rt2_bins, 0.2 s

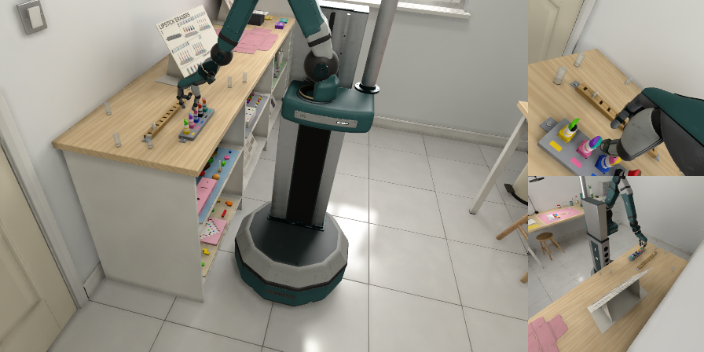R 118 -453 897, 5 -4 -100, 3 -100 4, 12, tips 15 28 125, 16 66 125, 6 44 74. Base. Camera 1225 59 1526, -77 -15 -62, -23 97 6

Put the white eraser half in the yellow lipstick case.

0 144 100 129 130 123 127 224 128 128 128 128 128 128 128 128 128 128 128 128
